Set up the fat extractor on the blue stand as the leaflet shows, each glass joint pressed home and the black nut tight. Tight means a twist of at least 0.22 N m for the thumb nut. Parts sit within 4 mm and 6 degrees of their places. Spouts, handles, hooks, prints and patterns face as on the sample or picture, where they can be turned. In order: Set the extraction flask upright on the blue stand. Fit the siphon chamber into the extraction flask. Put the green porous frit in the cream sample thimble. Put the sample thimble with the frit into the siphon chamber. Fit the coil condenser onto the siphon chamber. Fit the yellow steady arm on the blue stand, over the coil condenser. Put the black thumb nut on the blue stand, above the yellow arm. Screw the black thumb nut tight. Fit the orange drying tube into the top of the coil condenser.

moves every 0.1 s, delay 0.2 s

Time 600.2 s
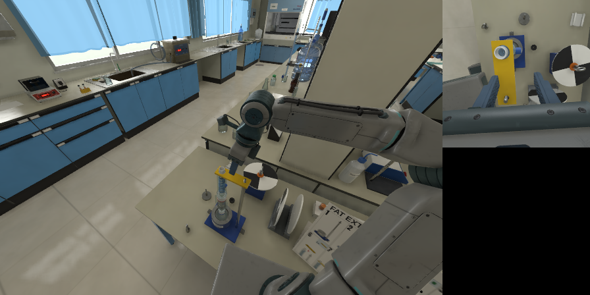C542 R517599342485599507546500589055e600549292

R513548533500493497500
R509554526500493497500e503524526
R505558520500493497500e503527527
R502561515499493497500e500527526
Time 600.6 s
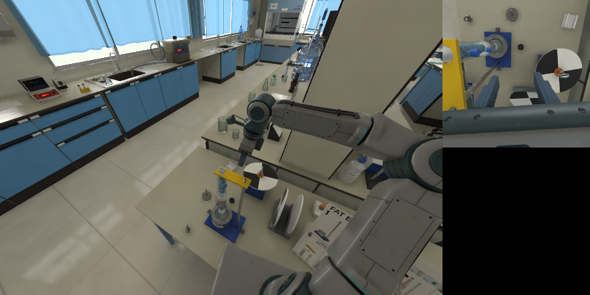C542 R524618357488599504536501593055e602559303

R499561510499492497500e498526524
R497560507500492497500e497526524
R496561505500492497500e495526524
R495561503500492498500e493527523
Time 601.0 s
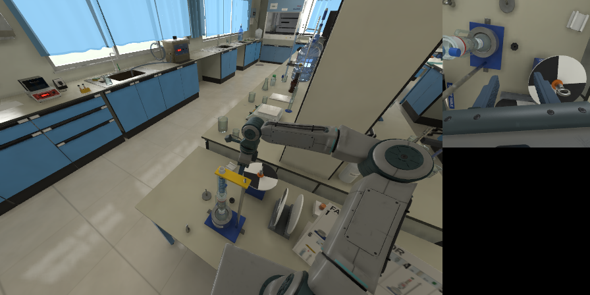C542 R524641362492600501526501596055e601570314

R493561501500493498500e491529523
R493560499500493497500e489530523
R492560497500493497500e487531522
R491559496500494498500e485532521
